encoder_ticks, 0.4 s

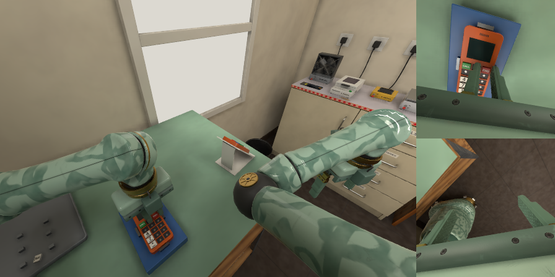R joints 73 -21 67 120 50 149 29, 402 -424 47, 0 0 -100, 2 -100 0, 110. L joints 86 26 -77 115 121 -125 -20, 433 70 50, 0 0 -100, 50 -87 0, 19. Torso joints 218. Base. Camera 204 -18 461, 75 -17 -63, -21 -98 0
2882,1809,2806,3415,2612,3739,2380,110,3023,2342,1167,3358,3426,621,1822,19,218,0,0,2048

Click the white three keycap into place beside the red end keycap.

2882,1808,2805,3416,2611,3739,2380,110,3053,2399,1165,3396,3454,636,1871,19,218,0,0,2048
